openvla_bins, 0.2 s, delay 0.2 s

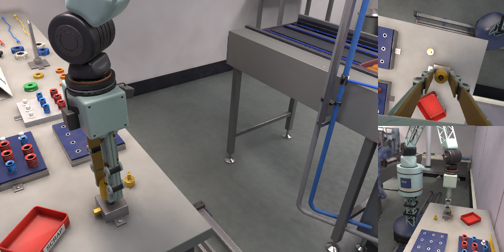R -181 127 759, 0 84 54, 60 43 -68, 52. Camera 601, 1 -84 -54

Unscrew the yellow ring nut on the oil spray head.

128 128 128 128 85 103 1
